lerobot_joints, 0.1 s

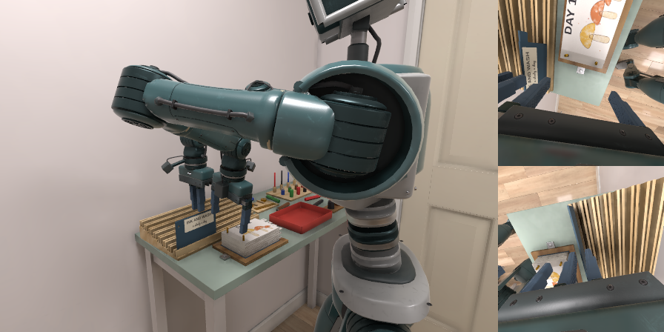R joints 103 32 -117 103 -84 69 4, 443 -131 136, 0 -2 -100, 90 -44 1, 17. L joints 100 -1 -111 108 83 -65 -9, 329 -81 130, 15 -8 -99, -86 48 -17, 110. Torso joints 480. Base. Camera 62 627 452, 27 -93 -23, -96 -28 -1
{"right_j1.pos": 102.7, "right_j2.pos": 31.8, "right_j3.pos": -117.3, "right_j4.pos": 103.0, "right_j5.pos": -83.9, "right_j6.pos": 68.7, "right_j7.pos": 3.9, "right_grip.pos": 15, "left_j1.pos": 100.2, "left_j2.pos": -0.6, "left_j3.pos": -111.2, "left_j4.pos": 108.3, "left_j5.pos": 82.8, "left_j6.pos": -64.8, "left_j7.pos": -8.5, "left_grip.pos": 100, "t1.pos": 479.5, "forward.pos": 0.0, "left.pos": 0.0, "turn_left.pos": 0.0}

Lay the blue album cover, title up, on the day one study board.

{"right_j1.pos": 100.5, "right_j2.pos": 31.3, "right_j3.pos": -118.2, "right_j4.pos": 102.4, "right_j5.pos": -85.9, "right_j6.pos": 67.0, "right_j7.pos": 4.5, "right_grip.pos": 0, "left_j1.pos": 101.7, "left_j2.pos": 2.4, "left_j3.pos": -111.6, "left_j4.pos": 112.8, "left_j5.pos": 79.7, "left_j6.pos": -64.2, "left_j7.pos": -6.1, "left_grip.pos": 100, "t1.pos": 479.6, "forward.pos": -0.2, "left.pos": 0.0, "turn_left.pos": 0.0}
